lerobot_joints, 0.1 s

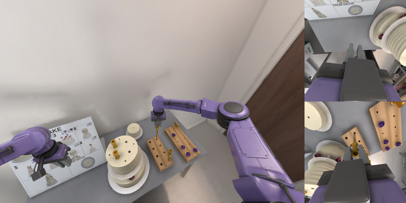R joints 97 31 68 82 -56 -87 79, 570 -153 238, 0 0 -100, -9 -100 0, 23. L joints 159 71 13 125 -55 -87 64, 403 339 298, 0 0 -100, 0 -100 0, 14. Torso joints 819. Base. Camera 134 -18 826, 76 -17 -63, -21 -98 0
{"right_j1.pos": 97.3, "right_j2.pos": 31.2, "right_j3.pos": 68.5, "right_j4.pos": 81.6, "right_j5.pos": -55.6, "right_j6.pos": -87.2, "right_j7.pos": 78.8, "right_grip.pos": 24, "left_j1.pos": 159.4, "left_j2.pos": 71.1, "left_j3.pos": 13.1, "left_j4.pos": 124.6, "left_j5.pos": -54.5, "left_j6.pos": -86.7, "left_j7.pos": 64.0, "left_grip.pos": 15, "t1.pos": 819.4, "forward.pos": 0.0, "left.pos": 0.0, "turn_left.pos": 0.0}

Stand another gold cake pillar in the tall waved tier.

{"right_j1.pos": 101.9, "right_j2.pos": 30.5, "right_j3.pos": 70.9, "right_j4.pos": 84.4, "right_j5.pos": -50.3, "right_j6.pos": -93.6, "right_j7.pos": 84.4, "right_grip.pos": 0, "left_j1.pos": 159.2, "left_j2.pos": 71.3, "left_j3.pos": 13.0, "left_j4.pos": 124.6, "left_j5.pos": -54.9, "left_j6.pos": -86.4, "left_j7.pos": 63.9, "left_grip.pos": 15, "t1.pos": 821.4, "forward.pos": 0.0, "left.pos": 0.0, "turn_left.pos": 0.0}
